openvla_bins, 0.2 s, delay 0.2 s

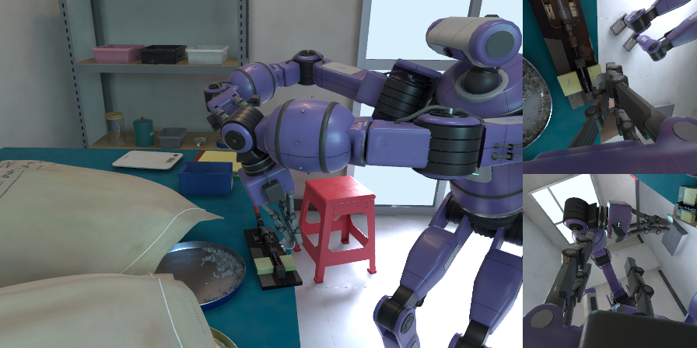R -32 -103 944, 37 45 -81, 41 71 57, 56. L 58 119 856, 36 81 46, 90 -43 5, 4. Camera 528, 1 -93 -37

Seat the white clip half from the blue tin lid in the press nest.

128 128 128 128 128 128 111 128 131 130 125 130 128 0
